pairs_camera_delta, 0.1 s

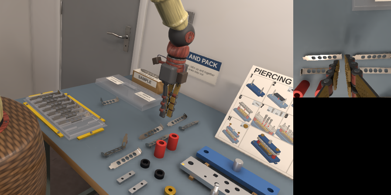R 67 49 896, -15 89 42, 66 -23 72, 13. Base. Camera 485, 16 -89 -42

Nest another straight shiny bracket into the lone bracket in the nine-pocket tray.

position x=-2 y=+7 z=+4 | base forward=+0 left=+0 turn_left=+0.0
